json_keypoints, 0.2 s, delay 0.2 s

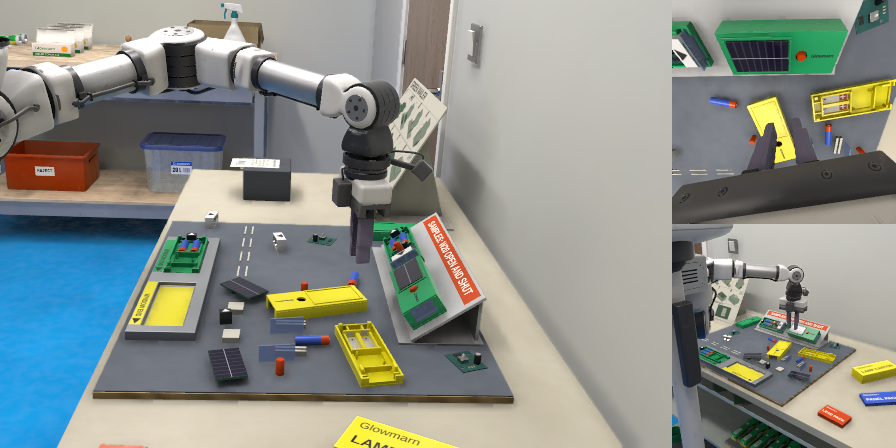R 779 54 940, -1 0 -100, 22 -98 -1, 21. Base. Camera 671 -965 1346, 6 94 -33, 100 -5 5
{"arm": {"points": [780.1, 53.7, 1060.0, 774.7, 74.2, 940.1, 783.7, 34.0, 939.9]}, "base": [0.0, 0.0, 0.000]}

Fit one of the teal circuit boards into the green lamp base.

{"arm": {"points": [875.5, -30.2, 1059.7, 870.1, -10.4, 939.7, 882.0, -49.8, 939.7]}}
